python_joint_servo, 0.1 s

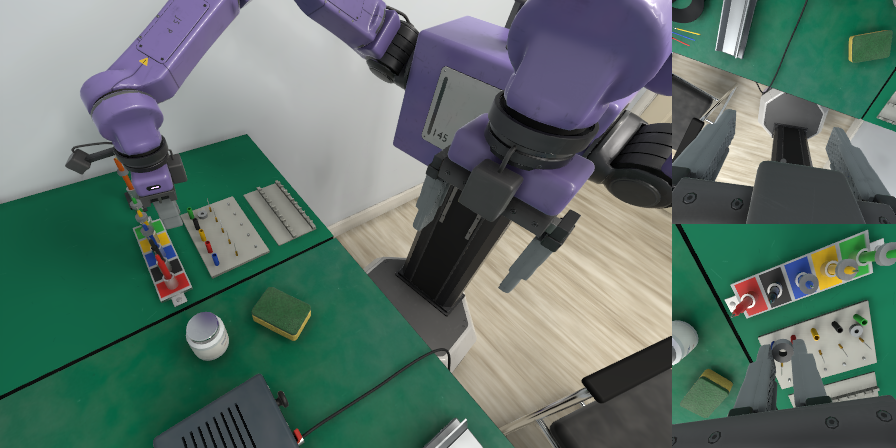R joints 131 24 21 77 123 75 13, 592 -293 147, -1 0 -100, -33 -94 0, 20. L joints 151 34 55 103 -9 -106 86, 431 137 340, 0 0 -100, 0 -100 0, 94. Torso joints 663. Base. Camera 692 182 600, -51 -44 -74, -71 70 7
right.servo_j([2.290, 0.424, 0.372, 1.339, 2.149, 1.313, 0.225])
right.gripper.move(0.020)
left.servo_j([2.631, 0.597, 0.964, 1.796, -0.164, -1.853, 1.496])
left.gripper.move(0.094)
torso.move(0.663)
base.move(0.000, 0.000, 0.000)

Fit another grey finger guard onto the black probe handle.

right.servo_j([2.156, 0.387, 0.419, 1.111, 2.131, 1.398, -0.023])
right.gripper.move(0.015)
left.servo_j([2.631, 0.598, 0.964, 1.797, -0.163, -1.853, 1.496])
